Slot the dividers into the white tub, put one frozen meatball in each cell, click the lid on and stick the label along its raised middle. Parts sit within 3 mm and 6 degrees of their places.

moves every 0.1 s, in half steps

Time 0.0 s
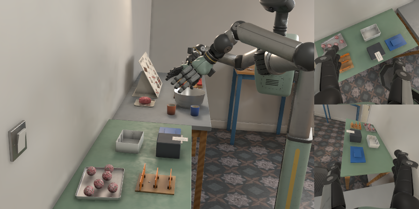C517 R541631762462542417409467525126t500425645i523574647m500574647r477574647e641613830 L535599628445580527556511582126t500576645i523426647m500426647r477426647e631554562

R502498500 L502498500
Ri500503499r500503499
Ri500511495r500511495
Ri500517491r500517491
Ri500521487r500521487 L504498500
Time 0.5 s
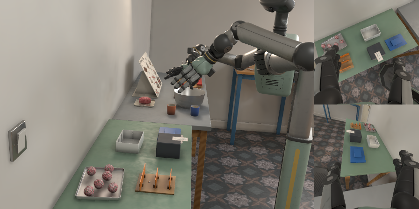C517 R541631762462542417409467525126t500425645i523583643m500574647r477583643e641613830 L535599628446580526556511583126t500576645i523426647m500426647r477426647e631553562

Ri500517489r500517489
Ri500512492r500512492
Ri500508494r500508494
hold
hold
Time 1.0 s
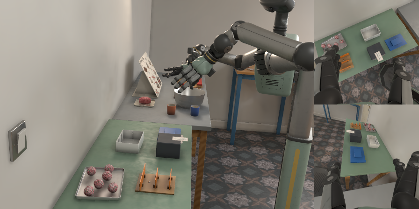C517 R541631762462542417409467525126t500424645i523602629m500574647r477602629e641613830 L535599628446580526556511582126t500576645i523426647m500426647r477426647e631553562

Rt500504500m500496500
R504494500t500507500m500493500
Rt500510500m500490500
Rt500511500m500490500
Rt500509500m500490500
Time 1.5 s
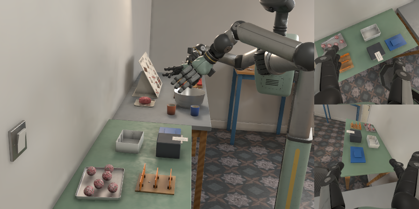C517 R541631762462542417409467525111t500434645i523603629m500563647r477603629e641613830 L535599628446580526556511583126t500576645i523426647m500426647r477426647e631553562

Rt500508499m500490499
Rt500506499m500489499
Rt500506500m500489500
Rt500507500m500489500
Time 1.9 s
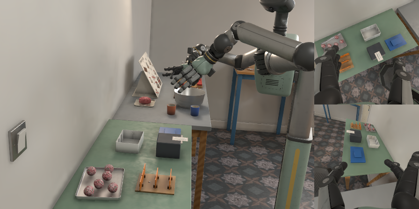C517 R541631762462542417409467525090t500442645i523603629m500550646r477603629e641613830 L535599628446580526556511583126t500576645i523426647m500426647r477426647e631553562

R504496500t500508500m500489500
Rt500509500m500488500
Rt500509500m500488500
Rt500509500m500488500
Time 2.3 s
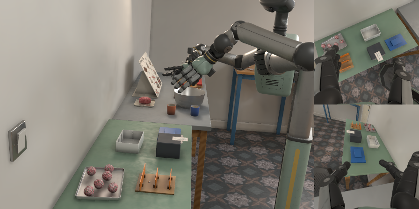C517 R541630762462542417409467525072t500449645i523603629m500539646r477603629e641612830 L535599628446580526556511582126t500576645i523426647m500426647r477426647e631553562

Rt500509500m500488500
Rt500509500m500488500
Rt500509500m500490500
R504494500t500510500m500495500 L504496500
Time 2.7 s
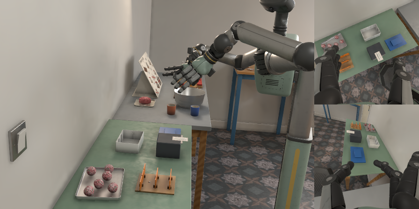C517 R541630762462542417409467525045t500460645i523603629m500523647r477603629e641612830 L535599628446580526556511583126t500576645i523426647m500426647r477426647e631553562

R504484500t500511500m500496500e500486500 L504486500e496488500
R502472500t500512500m500498500e498472500 L502472500e496472500
R502458500t500512499e498462500 L502458502e496460500
R504450500t500505498i500499500m500493498r500499500e496460500 L504448500e494460500
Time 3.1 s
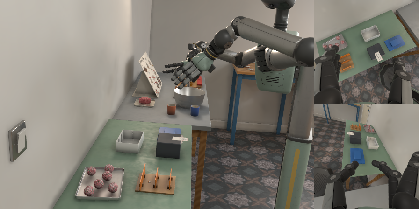C517 R541626762462542417409467525032t500471645i523603629m500520647r477603629e641607830 L535595628446580526556511582126t500576645i523426647m500426647r477426647e631548562

R502450502t500513496i500497502m500479492r500497502e498458500 L504450500e494460500
R502458500t500502500i500500499m500501500r500500499e498460500 L502458500e496460500
R502460500i500502499m500504501r500502499e498462500 L502462500e496462500
R502462500t500499502m500512504e498462498 L502462500e496464500
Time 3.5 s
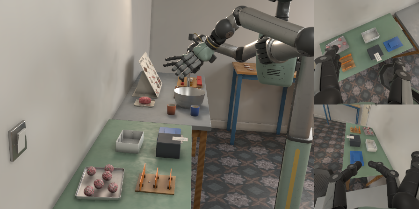C517 R541615762462542417409467525018t500478644i523602630m500514645r477602630e641599830 L535584628446580526556511583126t500576645i523426647m500426647r477426647e631540562

R502462500e498460498 L502460500e496460500
R504458500e500460500 L504458500e496458500
R504458500e498460500 L504458500e496458500
R504460500e498460500 L504460502e496460500
